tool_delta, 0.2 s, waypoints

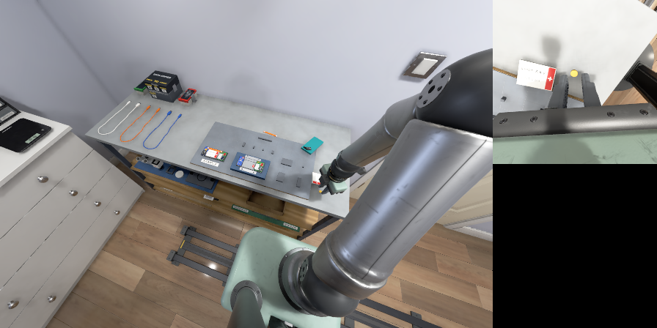R 330 671 297, 0 100 0, 18 0 -98, 20. Base. Camera 707, 0 85 53, 100 0 0

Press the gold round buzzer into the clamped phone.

R500500500500500500500 B500500500
